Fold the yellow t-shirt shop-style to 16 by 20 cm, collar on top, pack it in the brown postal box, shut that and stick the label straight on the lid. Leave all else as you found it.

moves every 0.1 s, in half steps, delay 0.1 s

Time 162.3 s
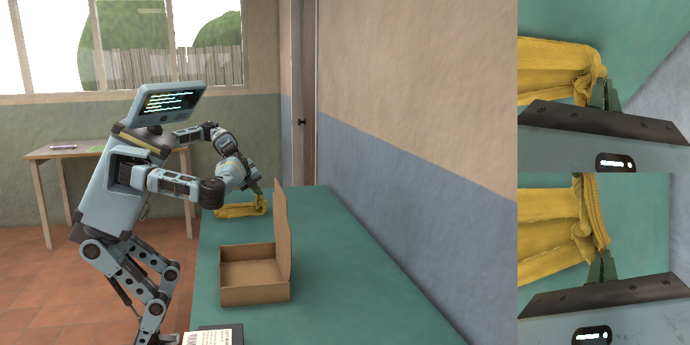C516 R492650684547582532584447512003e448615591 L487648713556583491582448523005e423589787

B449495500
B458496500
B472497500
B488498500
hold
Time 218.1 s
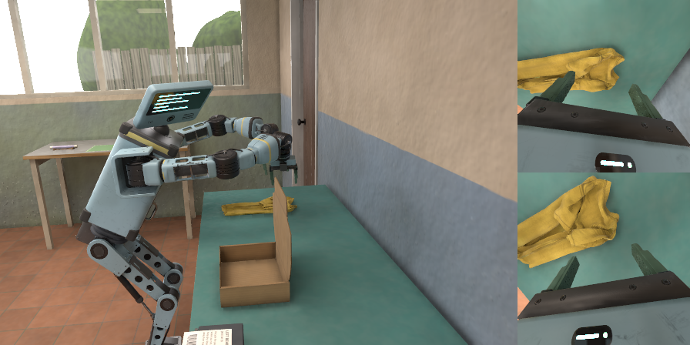C516 R523637684506598521600495495096e464595620 L517636727514596476598483490099e440580776

R499512503499530503500e501498497 L500500511496494501500
R499512503497532503500 L499500509494494502500
R499510504496532501495 L499500509494494502500
R499510504498532501500 L501498510496494499500
R497514503499532503497 L499502509496496499500
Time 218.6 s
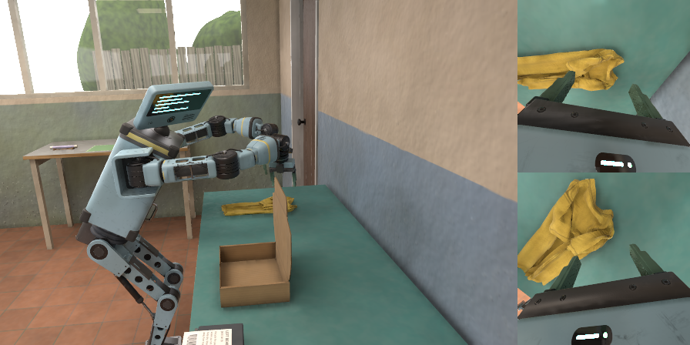C516 R523640684510598517594496467089e464595621 L517636729514595472599484496099e439581778

R499514503499532503500 L499502509494496502500
R499514503496530501500 L501500508494494502500
R499514503496530501500 L501500510496494501500
R497512503499532503495 L499500509496494499500
R497512503499532503500 L499500509496494499500
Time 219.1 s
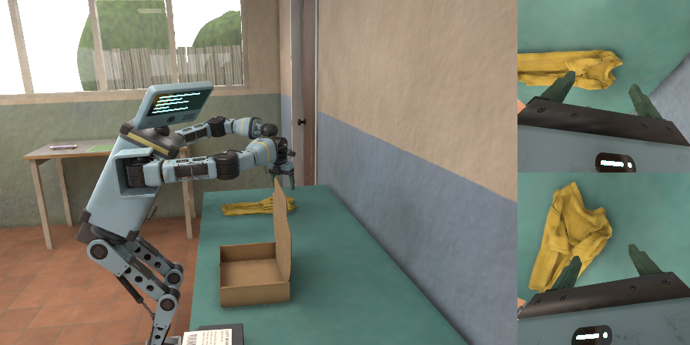C516 R523644685513599511578497438081e464597622 L517637732515594468599485502099e438583782

R498512505498532501497 L501500510494496502500
R499512504498532501500e501496515 L501500510494496502500
R499512503497530503497 L499500509496494501500
R499512503499532503500 L499498509496494501500
R497518503498532501500 L501498508494494500500
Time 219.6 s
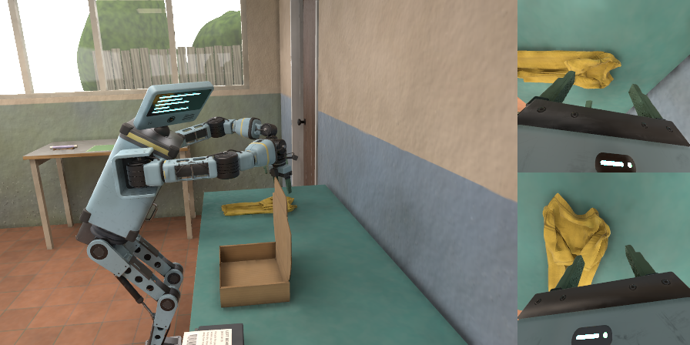C516 R522647686514599506559497419075e463597625 L517637735516592465599486507099e437584784

R498530505501532502500 L501500508494494500500
R499538509503530501500 L500502511496496501500
R499542509503528501500 L501502508496496501500
R499540509503526501497 L500500506496496501500
R500532506503520501500 L500500506496496501500
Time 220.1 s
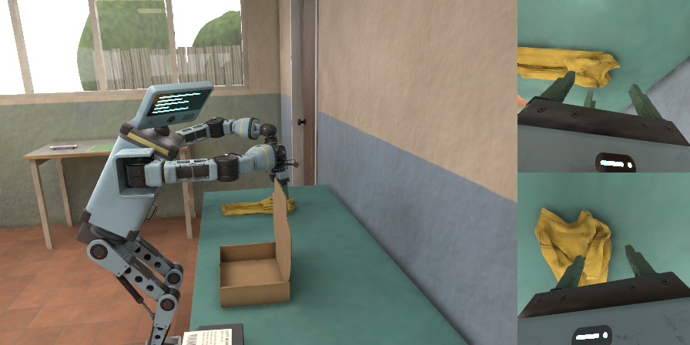C516 R522657688514599502530498405074e463603629 L517637737517591461598487513099e435585787

R499522504502514499500
R501512502 L501500502
hold
hold
hold
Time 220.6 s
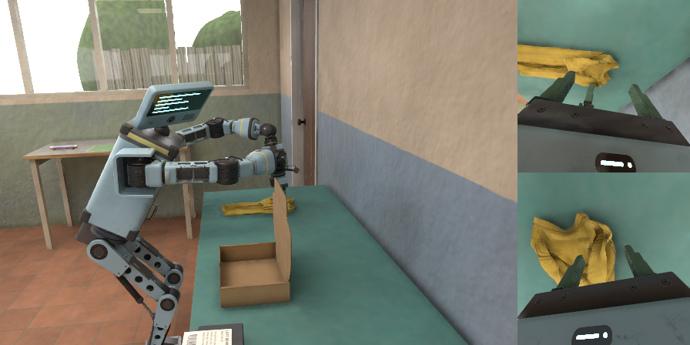C516 R522661689514599502522499402072e463604630 L517637738517590460598488515099e435585787

R500518500500500500496
R501538502
R501544502
R500534500e499512503
R498524501e498506501 Le498492501
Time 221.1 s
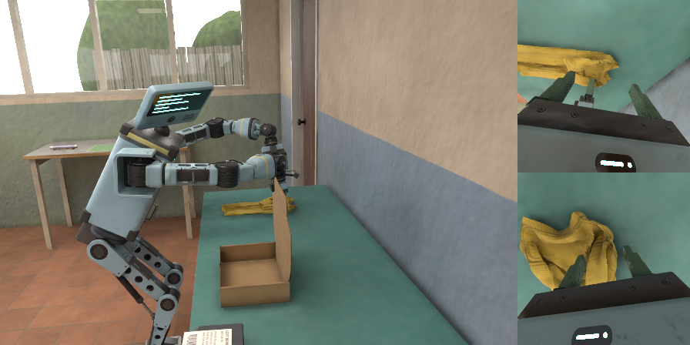C516 R522668689514599502521499402068e462608631 L517637738517590460598488515099e435585787

R500514500500500500484e499504503
R499508504
R498504507500500500482
R499498509
R499500509500500500490
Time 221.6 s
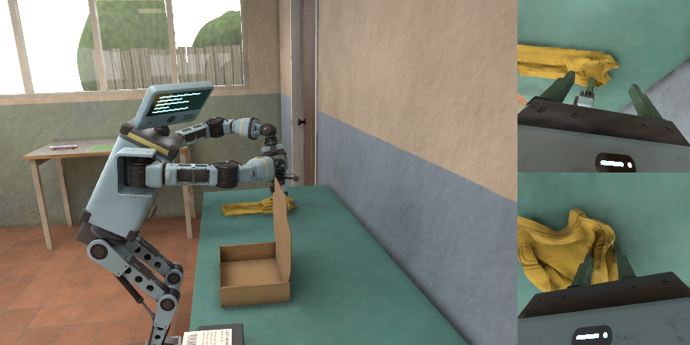C516 R521671690514599502522499402036e462609632 L517637738517590460598488515099e435584787

R497500510500500500490
R497500510500500500490
R498500507500500500490
R500500506500500500491
R499500504500500500492
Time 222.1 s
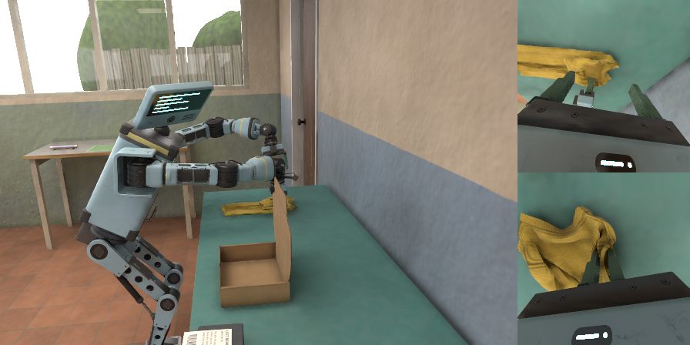C516 R521671693514599502522499402009e462609634 L517637738517590460598488515099e435584787

hold
R498494501500500500495
R499490503
R499488509
R497490516
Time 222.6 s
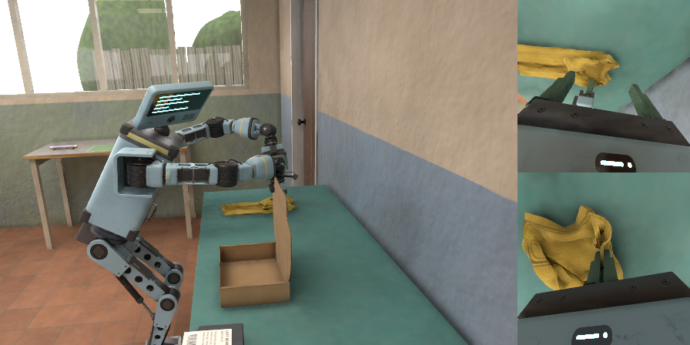C516 R520670694514599502521499402003e461608635 L517637738517590461598488515099e435584787

R495494523
R495498523
R495502521
R495504517
hold
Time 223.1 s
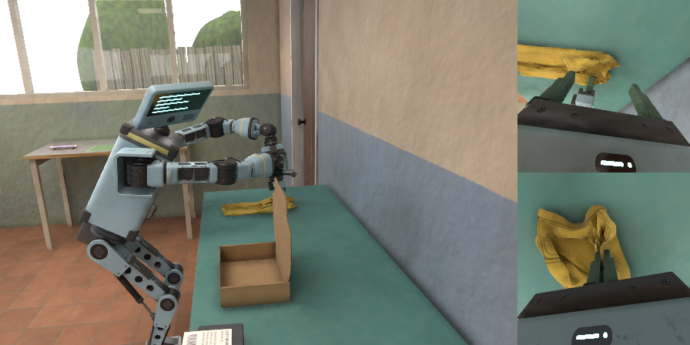C516 R519669699514599502522499402003e460608640 L517637738517590460598488515099e435584787

hold
hold
hold
R501502502500500500513
R503502501500500500527
hold
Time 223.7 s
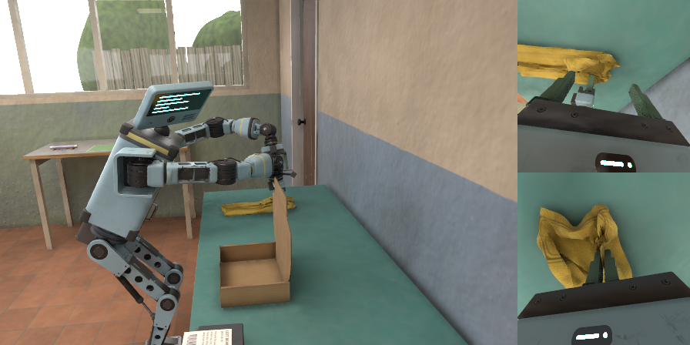C516 R519669700514599502522499402012e460608642 L517637738517590460598488515099e435584787

R500494500500500500515
R500482500
R500468500500500500506
R499454498
R501450496
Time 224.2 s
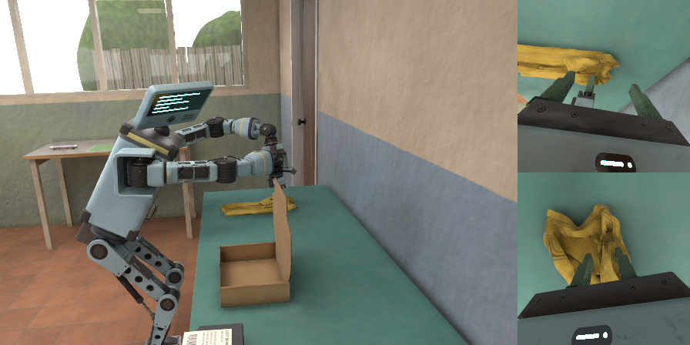C516 R519663700514599502522499402040e460605641 L517637738517590460598488515099e435584787

R501466496
hold
hold
hold
B503502500
B513508500
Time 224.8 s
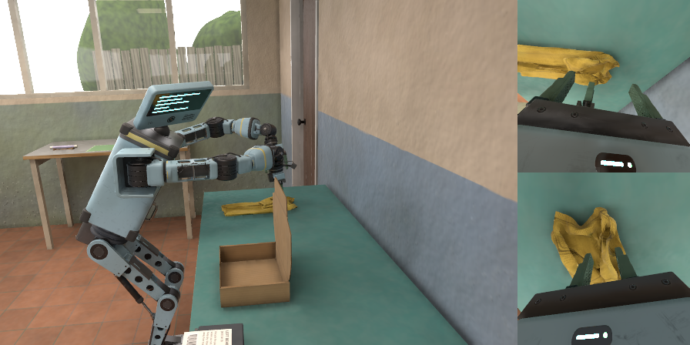C516 R519658699514599502522499402040e460603640 L517637738517590461598488515099e435584787

B524514500
B528516500
B521512500
L497498499
R492492494502500499500
